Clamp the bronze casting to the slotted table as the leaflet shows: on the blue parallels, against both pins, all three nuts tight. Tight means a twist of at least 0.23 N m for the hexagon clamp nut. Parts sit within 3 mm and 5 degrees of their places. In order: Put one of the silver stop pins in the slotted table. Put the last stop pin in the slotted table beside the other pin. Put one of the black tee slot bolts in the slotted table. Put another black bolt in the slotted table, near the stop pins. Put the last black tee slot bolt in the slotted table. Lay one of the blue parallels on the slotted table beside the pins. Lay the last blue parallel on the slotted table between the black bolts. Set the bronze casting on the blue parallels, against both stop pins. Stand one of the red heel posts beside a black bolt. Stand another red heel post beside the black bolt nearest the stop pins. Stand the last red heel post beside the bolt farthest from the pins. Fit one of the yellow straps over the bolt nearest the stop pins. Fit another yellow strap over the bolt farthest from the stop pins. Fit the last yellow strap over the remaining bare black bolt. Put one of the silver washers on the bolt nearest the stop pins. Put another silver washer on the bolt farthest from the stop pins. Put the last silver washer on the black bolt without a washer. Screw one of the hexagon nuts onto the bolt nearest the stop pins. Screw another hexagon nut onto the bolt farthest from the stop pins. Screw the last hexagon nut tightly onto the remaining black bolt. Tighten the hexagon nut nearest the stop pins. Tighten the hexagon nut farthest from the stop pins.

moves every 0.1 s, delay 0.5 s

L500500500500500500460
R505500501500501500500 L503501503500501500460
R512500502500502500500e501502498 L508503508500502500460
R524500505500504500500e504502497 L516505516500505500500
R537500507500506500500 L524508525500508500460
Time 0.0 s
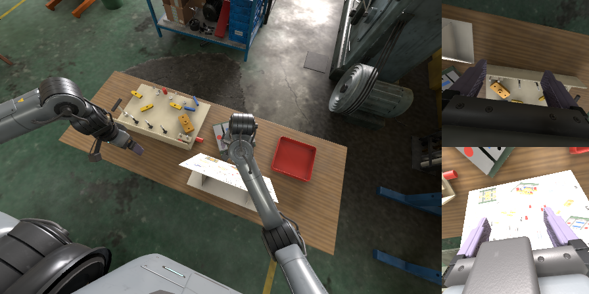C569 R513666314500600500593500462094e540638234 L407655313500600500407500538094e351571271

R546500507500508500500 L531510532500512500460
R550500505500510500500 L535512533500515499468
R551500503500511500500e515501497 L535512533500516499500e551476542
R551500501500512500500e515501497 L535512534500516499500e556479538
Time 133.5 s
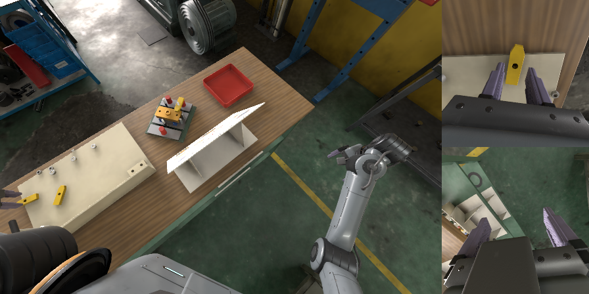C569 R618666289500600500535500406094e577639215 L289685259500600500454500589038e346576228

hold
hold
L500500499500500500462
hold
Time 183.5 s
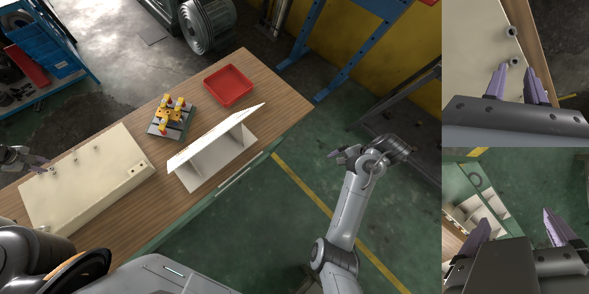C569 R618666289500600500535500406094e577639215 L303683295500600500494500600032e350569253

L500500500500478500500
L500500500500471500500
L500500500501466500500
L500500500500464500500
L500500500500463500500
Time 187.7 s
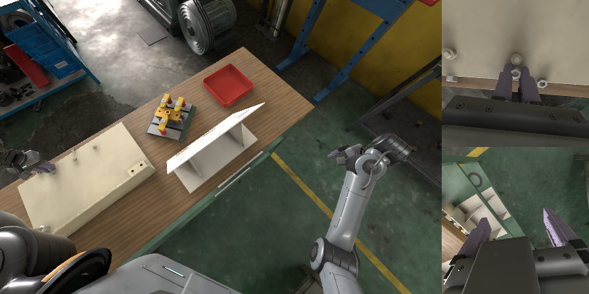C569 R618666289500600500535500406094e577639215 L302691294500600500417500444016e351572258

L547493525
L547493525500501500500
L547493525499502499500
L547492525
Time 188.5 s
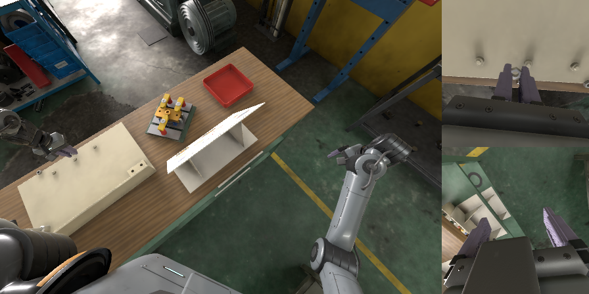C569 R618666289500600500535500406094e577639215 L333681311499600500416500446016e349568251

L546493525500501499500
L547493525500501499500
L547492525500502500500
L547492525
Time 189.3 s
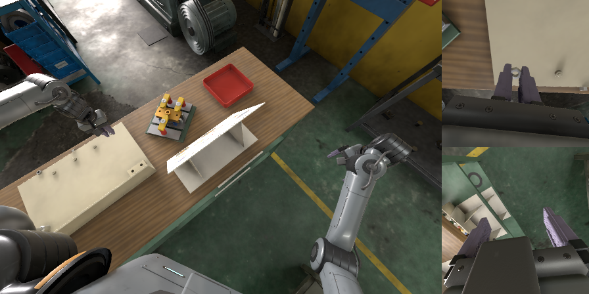C569 R618666289500600500535500406094e577638215 L372674332500600500414500449016e357570269

L547493524500501500500
L547492525500501500500
L546492525500501500500
L546492525500501500500e539498525
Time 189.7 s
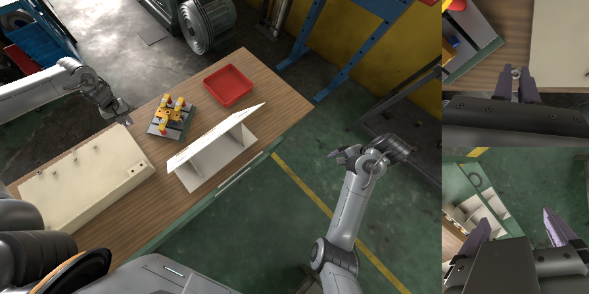C569 R618666289500600500535500406094e577639215 L396670345500600500412500452016e366571282

L547493525500502500500e544495525
L546492525e545497521
L545493524
L538494520
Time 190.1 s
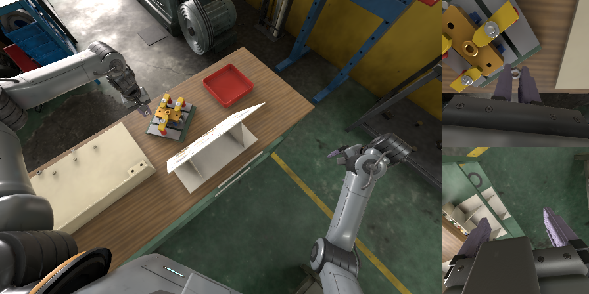C569 R618666289500600500535500406094e577639215 L416667356500600500412500453016e380572296

L526496514501501500500
L514498508
hold
hold
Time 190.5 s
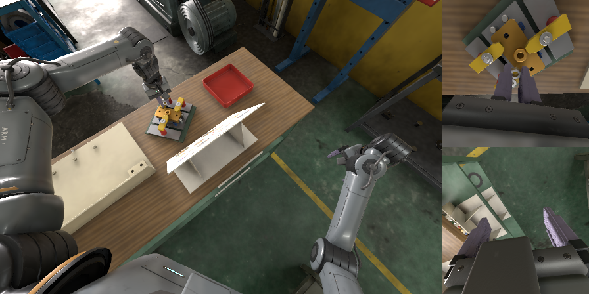C569 R618666289500600500535500406094e577639215 L437664367500600500411500454016e399571306

hold
L500506500499497500500
L500513500499494500500
L501516500500493500500
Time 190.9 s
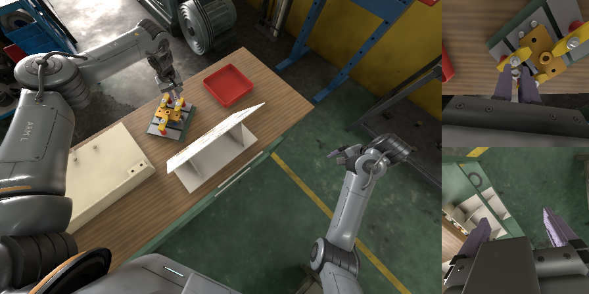C569 R618666289500600500535500406094e577639215 L447662372500600500411500455016e412571311

L500516500501494500500
L500512500501496500500
L500508500
L500506501
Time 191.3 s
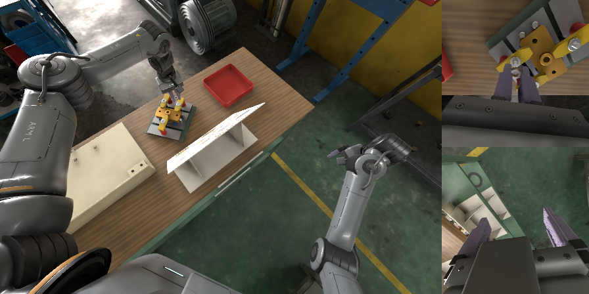C569 R618666289500600500535500406094e577639215 L447664372500600500412500452016e413572311

L500506500
hold
hold
hold
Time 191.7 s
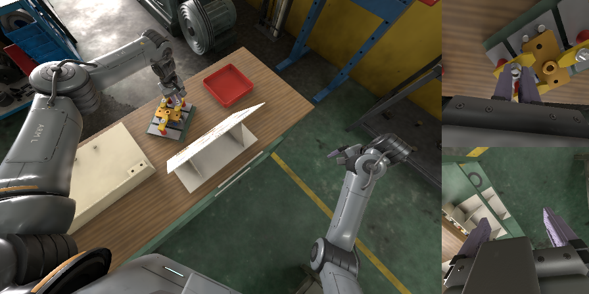C569 R618666289500600500535500406094e577639215 L447670372500600500416500446016e415576311

hold
L500501500500524500500
L500501500500549500500e503491503
L501501500500556500500
L501501500500557500500
L501501500500557500500
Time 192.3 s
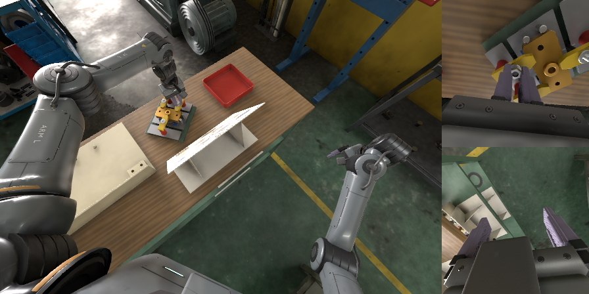C569 R618666289500600500535500406094e577639215 L447672372500600500416500446016e415577311

L501501500500557500500e504488502
L501501500500557500500
L501501500500557500500
L501501499500557500500e500499500
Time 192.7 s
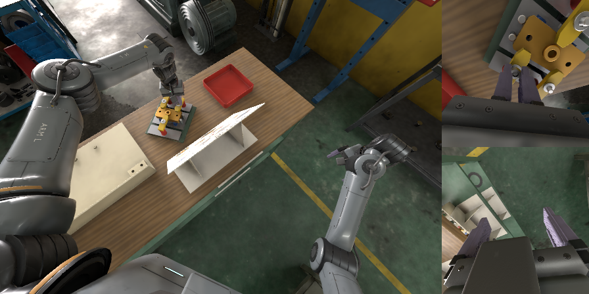C569 R618666289500600500535500406094e577639215 L447672372500600500400500490016e416575311

L501501499500557500500e498504500
L500501500500557499500
L500501500500557499500e499499501
L500500500500557500500e500501500
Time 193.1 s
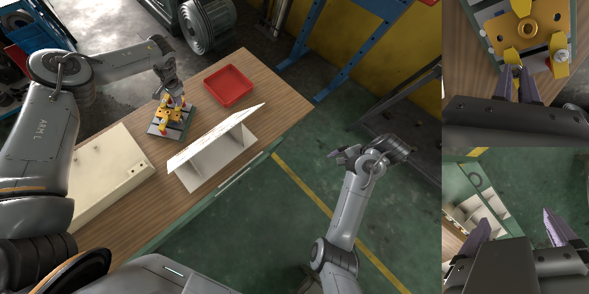C569 R618666289500600500535500406094e577639215 L447672372500600500429500570016e418570312

L500500499500556500500e499501501
L500500500500556500500e500501500
L500500500500557500500e500500499
L500500500500557500500e500500500
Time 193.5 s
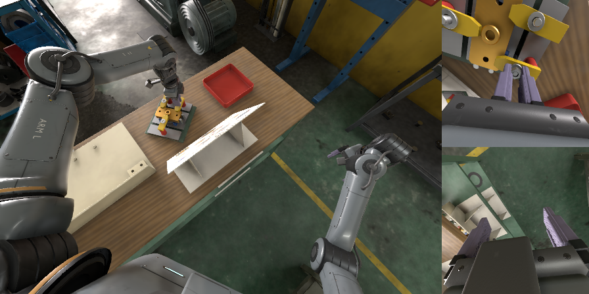C569 R618666289500600500535500406094e577639215 L447672372500600500519500598016e418568312

L499500500500556500500e500499500
L499500500500556500500e500499500
L500500500500557500500e500501500
L500500500500557500500e500501500
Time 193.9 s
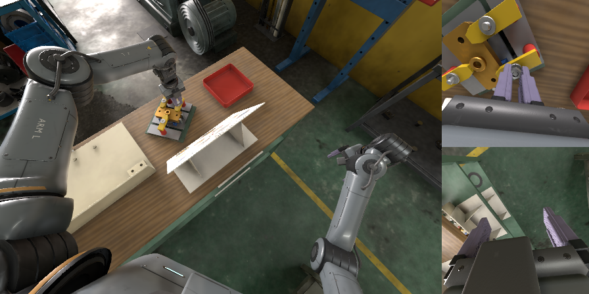C569 R618666289500600500535500406094e577638215 L447672372500600500587500549016e418569312

L500500500500557500500e500500499
L500500500500557500500e501498500
L500500500500557500500e500501501
L500500500500557500500
